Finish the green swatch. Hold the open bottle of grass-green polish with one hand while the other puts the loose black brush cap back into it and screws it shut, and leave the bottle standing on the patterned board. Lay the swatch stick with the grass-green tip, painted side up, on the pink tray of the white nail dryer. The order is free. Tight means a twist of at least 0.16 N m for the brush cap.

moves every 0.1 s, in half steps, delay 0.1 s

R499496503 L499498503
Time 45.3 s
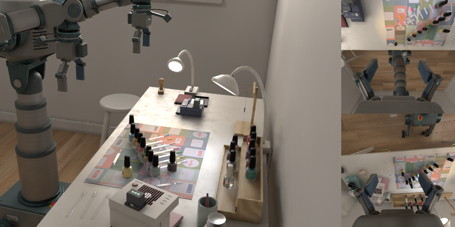C524 R433596514499600500525500597096e372555464 L479588587500600500476500403096e471545666

B500496503
B501484511
B503469522
B505455532
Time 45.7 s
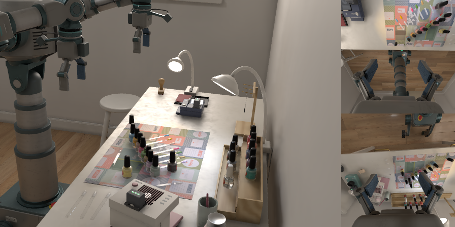C524 R436595513499600499522502598096e376555458 L479588588500600499479499402096e468545663

B506446538
B506442541
B506444540
B506450536
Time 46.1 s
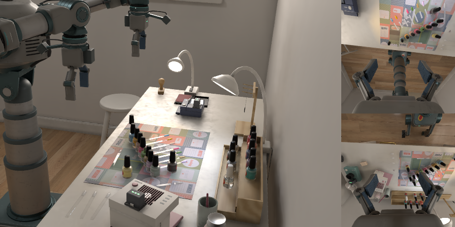C524 R442596496499600500512500599096e385556441 L477588574500600501489501401096e460545652

B505462529
B503476519
hold
L495496523
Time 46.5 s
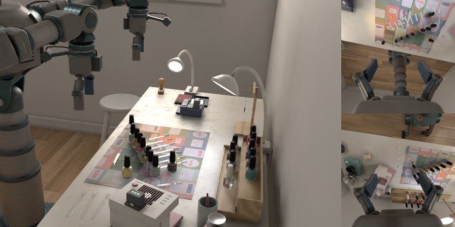C524 R448596486499600500504500600096e401554426 L478588567500600501497501400096e453545646

R495492518
hold
hold
hold
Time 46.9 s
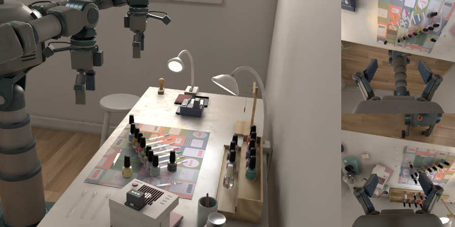C524 R448595491500600499504501600096e401554427 L478588572500600499497499400096e453545647

hold
hold
hold
hold
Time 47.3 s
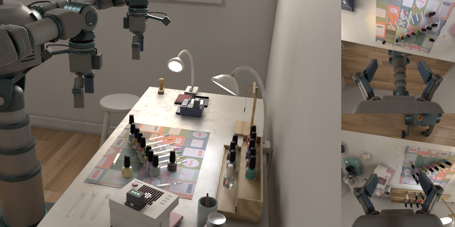C524 R448596487499600500505500600096e399555425 L477588568500600501496501400096e453545644

R504504513511510507464 L501512496500484500460 B500500500
R511514520523522513500 L503528482500468500460
R518526522534534520500 L506546468500452500460
R521530527540540525500 L510554461500440500460
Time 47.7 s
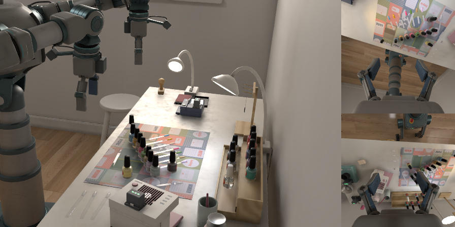C524 R450598490493599512516490598080e399556425 L478592566500600501513501401078e454546642

R525530530544544526500 L510558459500434500466
R525530532546544525500 L510560459497434499500
R523530532544544526500 L508558460497434499500
R524530534544544526500 L508558461499434498500
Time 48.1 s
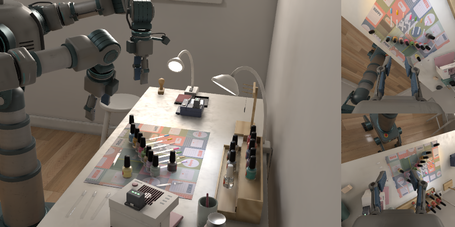C524 R455606496483587547550467580060e399562424 L481606556500600500558500418035e457550634

R526530534546546525500 L510560461499434498500
R527528531546546525500 L510560461498434501500e508522453
R527528531546546525500 L508558461498434501500e507524451
R525528532547544527500 L508558461499434498500
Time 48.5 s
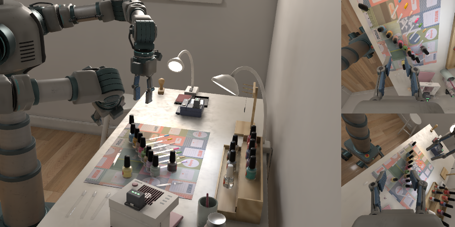C524 R462612503489563577579458545060e397569423 L483619547499600500590501456035e459555624

R527528531545544527500 L508562466499434498500
R527528531544546526500 L506562468499434498500
R527528531544546526500e501528502 L506564473500434500500
R526528529546546525500e501536504 L505562477500438500500
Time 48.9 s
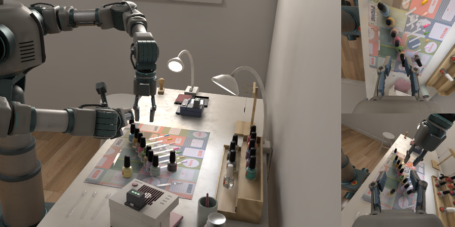C524 R468619510508533594595469503060e395576423 L485634539500600500600500504035e460562615

R528528529544544526500 L503550484497450499500
R526528527542542524500 L501534491499464498500
R521522525533536519500 L499516496499482498500
R514516517526526515500
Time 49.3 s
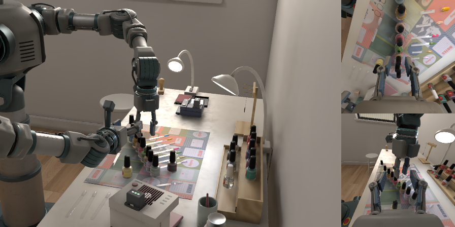C524 R476627515537505593593494464060e395587424 L486644536500600500593500537035e460569609

R506504511515514508500
R500498506
hold
hold
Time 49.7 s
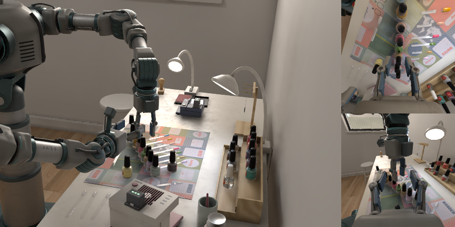C524 R477628516542500591591500458060e395590425 L486644536500600500593500537035e460568609

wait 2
R497496503 L497494503
R495494504 L497494505
L497494505
hold
R499496503
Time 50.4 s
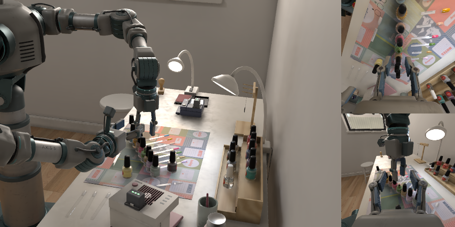C524 R476627516542500591591500458060e395590425 L486644536500600500593500537035e460568610

hold
L498504501
L499520503
L499536503
L499546504
